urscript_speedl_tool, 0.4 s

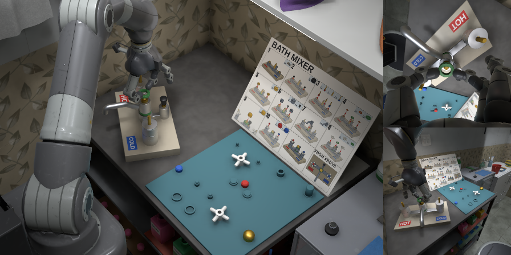R -143 1201 1363, 0 100 0, 54 0 84, 27, tips 0 -28 158, 30 95 176, 0 22 160, -30 95 176. Base. Camera 1343, 0 71 71, 100 0 0

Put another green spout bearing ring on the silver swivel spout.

speedl(in_tool([-0.003, -0.002, 0.026, 0.00, 0.00, 0.00]), a=5)
rq_move(235)
set_thumb([0.000, 0.000, 0.000])
set_index([0.000, 0.000, 0.000])
set_middle([0.000, 0.000, 0.000])
set_ring([0.000, 0.000, 0.000])
set_base([0.000, 0.000, 0.000])
